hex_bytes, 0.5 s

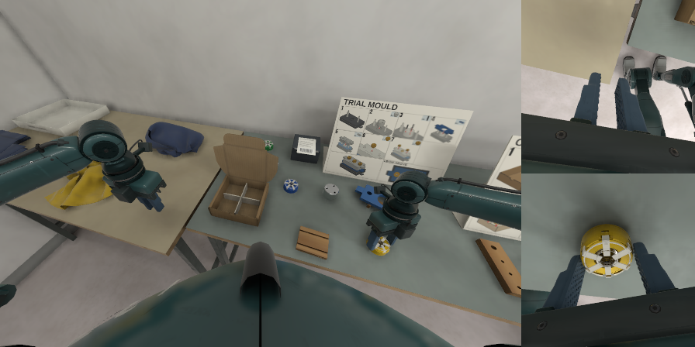R 355 509 210, 6 98 -21, 97 -1 22, 56. L -285 394 263, 0 100 0, 97 0 -24, 18. Base. Head 0 46. Camera 535, 0 72 70, 100 0 0

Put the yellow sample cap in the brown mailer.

7B37FE6538008008008A2800800800800800800D5B800800800800800
